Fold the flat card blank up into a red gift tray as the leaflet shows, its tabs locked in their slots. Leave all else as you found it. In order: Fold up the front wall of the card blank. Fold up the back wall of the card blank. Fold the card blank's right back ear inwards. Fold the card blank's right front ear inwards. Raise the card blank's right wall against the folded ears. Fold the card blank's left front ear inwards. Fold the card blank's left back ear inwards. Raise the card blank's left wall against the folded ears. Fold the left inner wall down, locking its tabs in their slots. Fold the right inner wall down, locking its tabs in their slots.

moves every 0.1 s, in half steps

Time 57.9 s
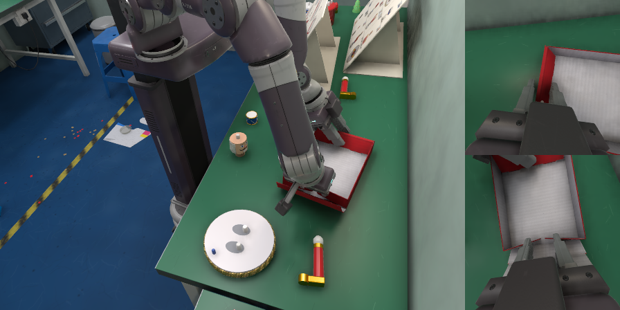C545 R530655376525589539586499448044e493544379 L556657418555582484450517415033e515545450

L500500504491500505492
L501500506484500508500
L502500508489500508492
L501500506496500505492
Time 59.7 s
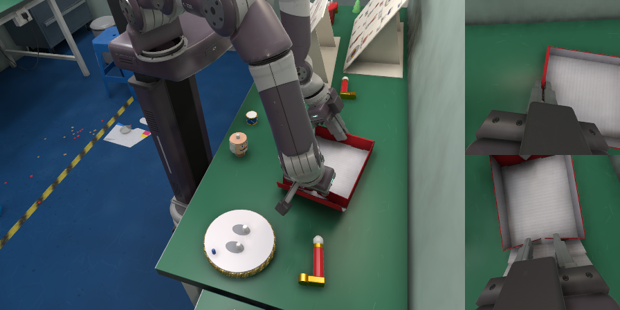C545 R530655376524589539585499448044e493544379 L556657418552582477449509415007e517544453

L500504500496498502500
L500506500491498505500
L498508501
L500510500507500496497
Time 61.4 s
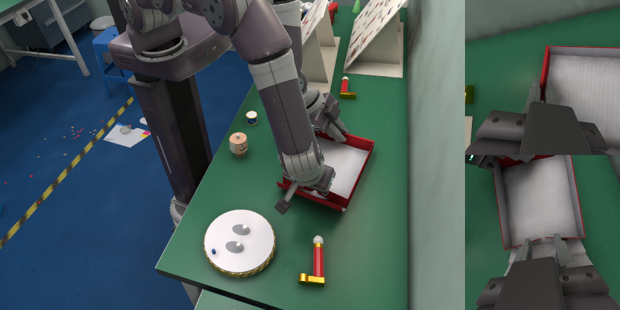C545 R530654376524589539585500448047e493544380 L556657418561579491451529418012e512548448

R501436497 L500510500474498516500
R496420493500506500489 L500510504474498516500
R492440484502546499500 L500510504483500511496
R488472477504590498485
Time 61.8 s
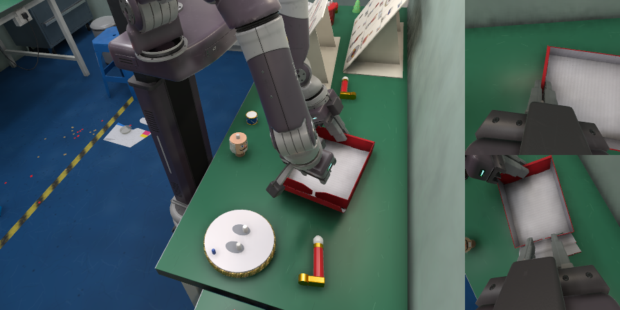C545 R529641374532588534573500431025e489532381 L556657418553582479448512415008e516544451

R483492468505614497500
R481496463505616497488 L500512504502498499497
R481504458501608493500
R481510451494600492487
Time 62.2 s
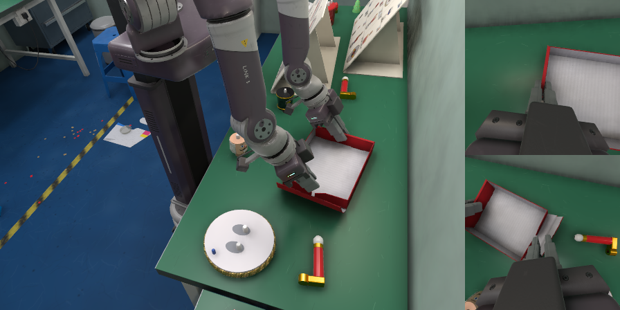C545 R525642366551586501502500400000e483527383 L556657418553582479449512415008e517544452

R479516446491598491500
R477518447489596492500
R480530461493566495500
R488542477
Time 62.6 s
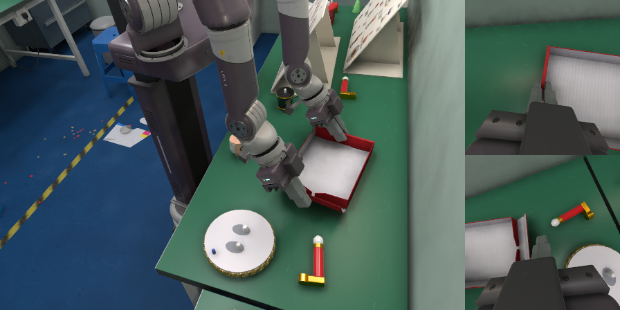C545 R520647357547583470449498414000e482531388 L556657418553582479449511415008e517544452

R498534488
R501516497498500501500
hold
hold
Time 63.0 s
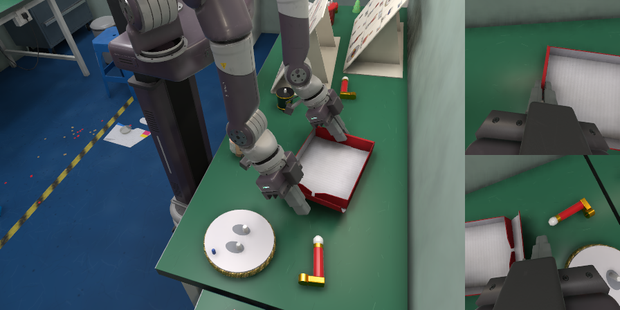C545 R520651356546583469449497414000e483536387 L556657418553582479449512415008e517544452

hold
hold
R502498499
R504498498
hold
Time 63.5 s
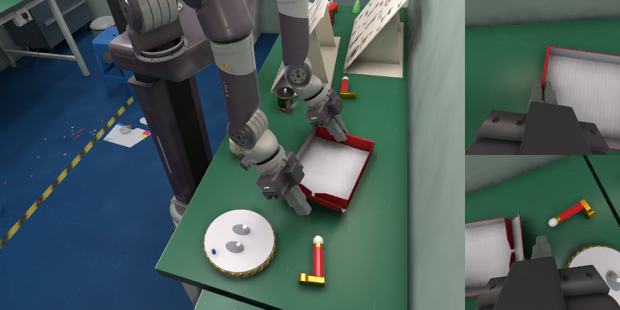C545 R521650355547583469449497414000e483536387 L556657418553582479449512415008e517544452

hold
hold
R512502523
R525502543
R531494556
